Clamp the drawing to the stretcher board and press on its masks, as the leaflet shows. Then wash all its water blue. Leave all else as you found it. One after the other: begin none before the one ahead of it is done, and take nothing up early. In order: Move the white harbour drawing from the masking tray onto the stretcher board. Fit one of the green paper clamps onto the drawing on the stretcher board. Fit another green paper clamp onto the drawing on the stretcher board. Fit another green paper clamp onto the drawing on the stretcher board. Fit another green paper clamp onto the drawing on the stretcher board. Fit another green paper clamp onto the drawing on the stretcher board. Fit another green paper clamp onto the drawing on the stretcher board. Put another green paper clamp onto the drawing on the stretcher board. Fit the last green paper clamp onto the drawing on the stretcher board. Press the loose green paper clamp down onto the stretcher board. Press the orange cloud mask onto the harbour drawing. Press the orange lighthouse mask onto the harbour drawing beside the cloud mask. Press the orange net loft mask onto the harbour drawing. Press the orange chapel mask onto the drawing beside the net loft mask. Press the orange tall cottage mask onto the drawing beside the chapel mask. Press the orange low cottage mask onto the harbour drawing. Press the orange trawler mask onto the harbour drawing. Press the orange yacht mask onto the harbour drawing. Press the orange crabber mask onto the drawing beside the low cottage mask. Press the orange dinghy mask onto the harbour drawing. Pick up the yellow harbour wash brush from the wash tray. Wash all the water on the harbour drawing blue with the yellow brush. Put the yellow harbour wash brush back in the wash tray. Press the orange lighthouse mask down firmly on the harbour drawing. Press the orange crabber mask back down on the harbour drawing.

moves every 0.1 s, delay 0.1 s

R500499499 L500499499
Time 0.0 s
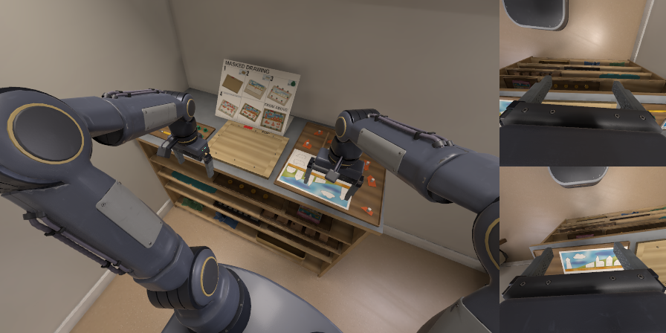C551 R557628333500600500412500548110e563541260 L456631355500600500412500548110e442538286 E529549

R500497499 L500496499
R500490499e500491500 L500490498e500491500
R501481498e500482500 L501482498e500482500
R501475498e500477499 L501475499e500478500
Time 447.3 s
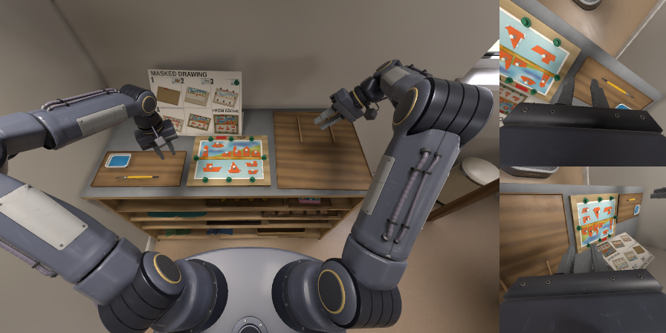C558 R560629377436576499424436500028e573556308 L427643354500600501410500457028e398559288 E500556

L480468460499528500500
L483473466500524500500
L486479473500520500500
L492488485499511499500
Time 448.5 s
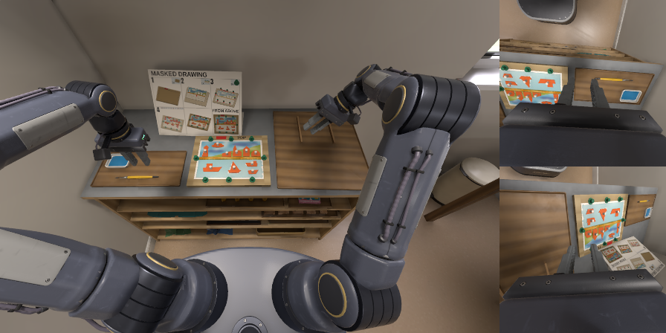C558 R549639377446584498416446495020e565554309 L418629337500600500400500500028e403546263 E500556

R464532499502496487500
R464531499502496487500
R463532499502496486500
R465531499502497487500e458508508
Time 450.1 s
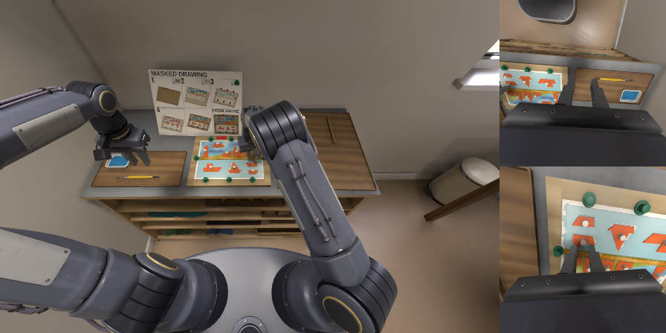C558 R504678377501600500403501477020e514572315 L418629337500600500400500500028e404546263 E500556

hold
R502499499
hold
hold
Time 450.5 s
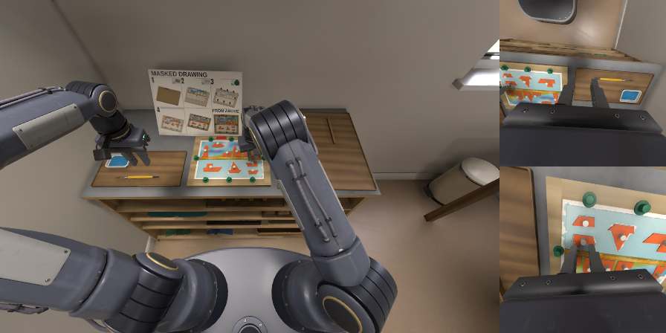C558 R504678377500600500403501477020e514572315 L418629337500600500400500500028e404546263 E500556

hold
R500512500
R500524501
R500525500
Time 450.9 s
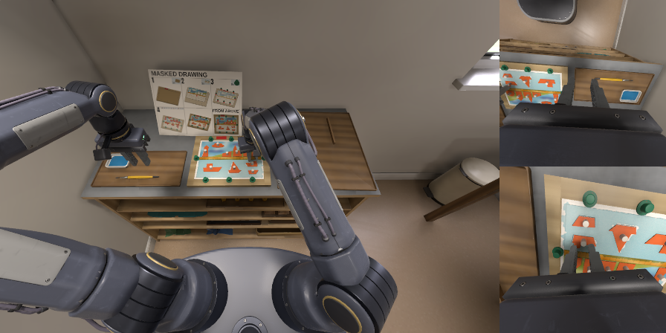C558 R504682377501600500403501477020e514573315 L418629337500600500400500500028e404546264 E500556

R500518500
R500511499
R501505499
R501502499
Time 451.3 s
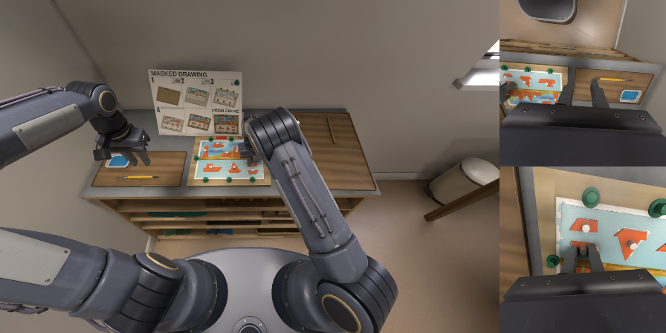C558 R504689377500600500403501477020e513579318 L418629337500600500400500500028e404546263 E500556

R501502499
hold
hold
hold
hold
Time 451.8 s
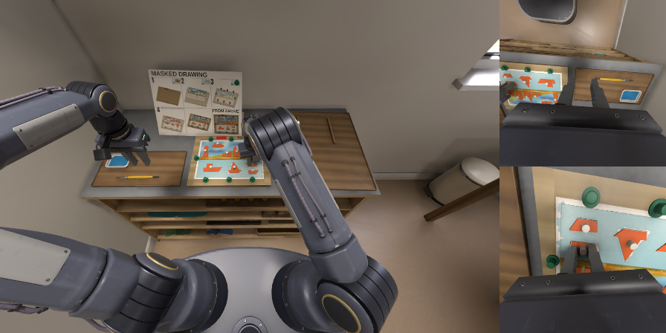C558 R504689377500600500403500477020e513579319 L418630337500600500400500500028e403546264 E500556

hold
R501501499
hold
R501500499
R501499499
R501498499
hold
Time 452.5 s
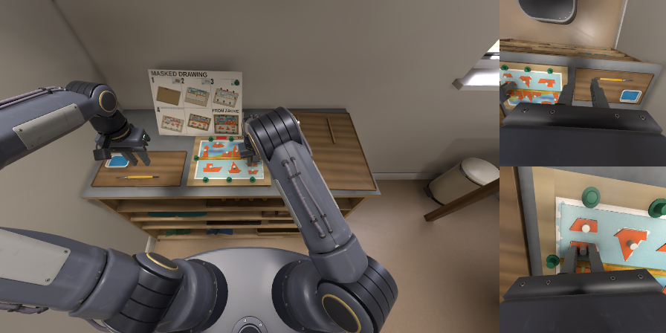C558 R504689377500600500403500477020e513579318 L418629337500600500400500500028e404546263 E500556

R501499499
R501501499
hold
R501501499
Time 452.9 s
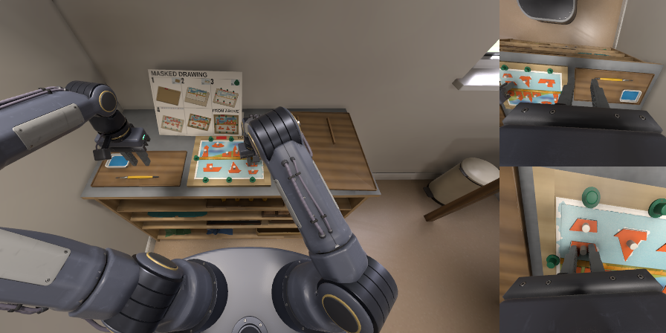C558 R504689377500600500403501477020e513579318 L418629337500600500400500500028e404546263 E500556

hold
hold
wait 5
R501500499
R501499499
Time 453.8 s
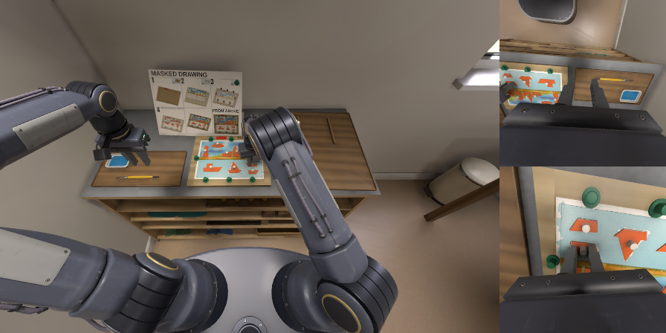C558 R504689377500600500403500477020e513579318 L418629337500600500400500500028e404546264 E500556

R500498500
R500495500
R501486499
R502477499500500500508
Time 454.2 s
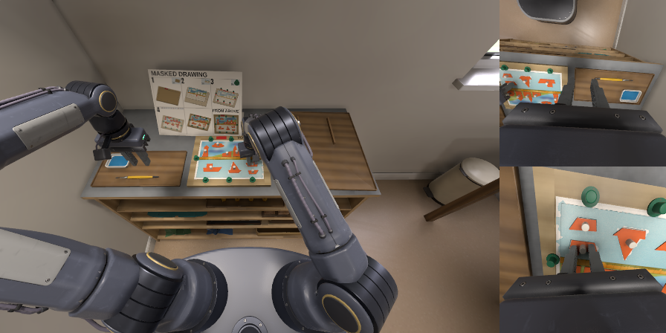C558 R503687377500600500403500477020e513578317 L418629337500600500400500500028e404546263 E500556

R505469497e503482490
R510465494e506477488
R523467487500502501500e512471486
R537471481500503500500
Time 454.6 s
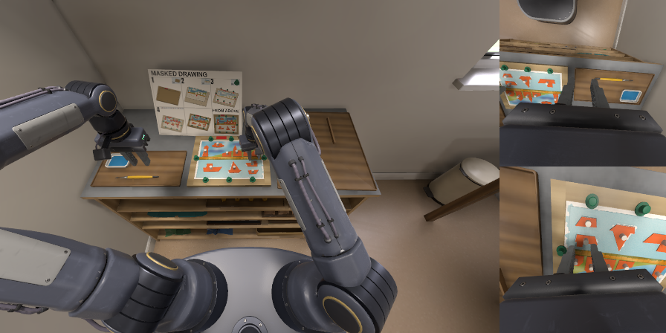C558 R509673375500600501402500479028e517567312 L418629337501600500400501500028e404546263 E500556

R542475478500503500500
R544474477500504500500
R544475477499504500500
R542476478499503500500
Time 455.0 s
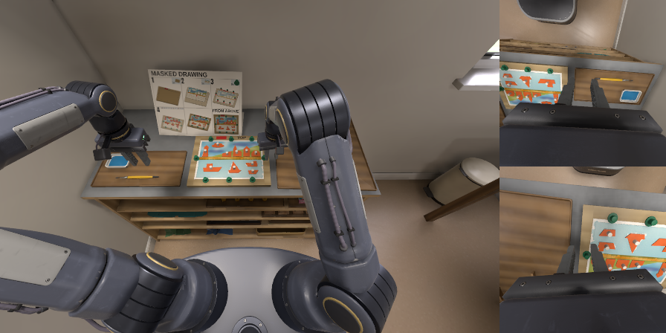C558 R524664367500600501401500483028e524557307 L418629337500600500400500500028e403546264 E500556

R543476478500503500500
R543475477500504500500
R542475477499504499500
R544475477499504499500e522483477
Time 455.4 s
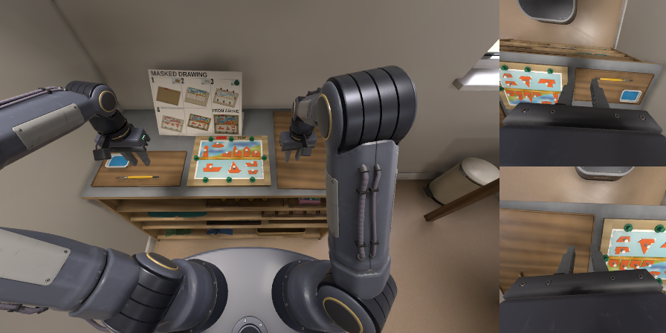C558 R542653357499600501401500488028e536546298 L418629337501600500400501500028e403546264 E500556

R543476478500503500500e522485477
R542476478500503500500
R543475477499504500500
R543475477499504499500
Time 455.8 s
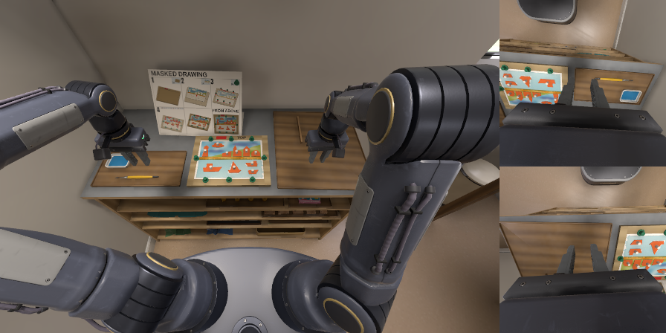C558 R562641347499600500400499494028e549537284 L418629337500600500400500500028e403546264 E500556

R543475478500504499500
R541476479500503500500
R537479480500503500500
R529484485
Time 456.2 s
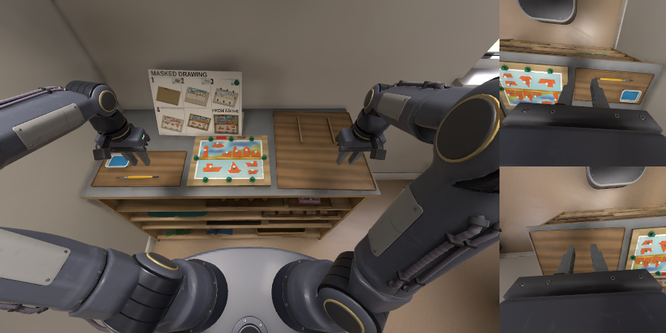C558 R579632338499600501400499499028e560534273 L418629337500600500400500500028e403546264 E500556

R515491492499501499500
hold
R500499499
hold
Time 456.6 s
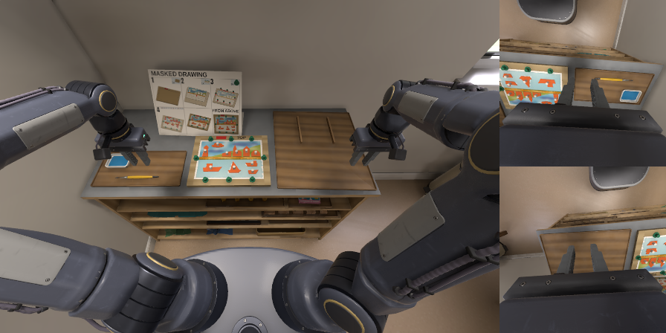C558 R583629336500600500400500500028e562534271 L418629337500600500400500500028e403546264 E500556

hold
hold
hold
hold
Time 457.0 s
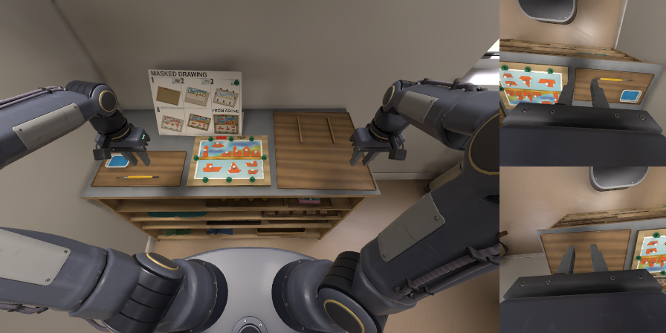C558 R583629336500600500400500500028e562534271 L418629337500600500400500500028e403546264 E500556

hold
hold
hold
hold
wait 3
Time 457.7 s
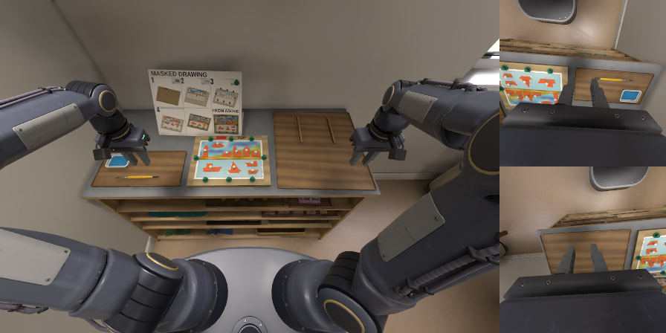C558 R583629336500600500400500500028e562534271 L418629337500600500400500500028e403546264 E500556

hold
hold
hold
hold
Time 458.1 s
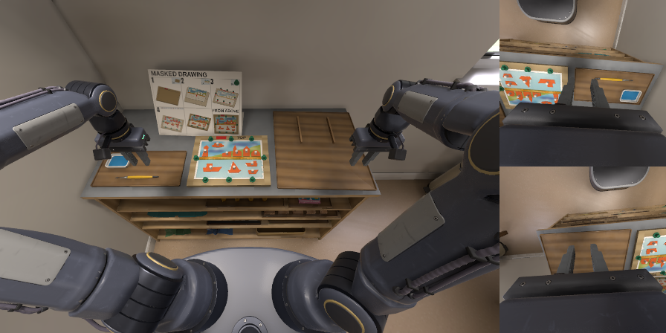C558 R583629336500600500400500500028e562534271 L418629337500600500400500500028e403546264 E500556

done
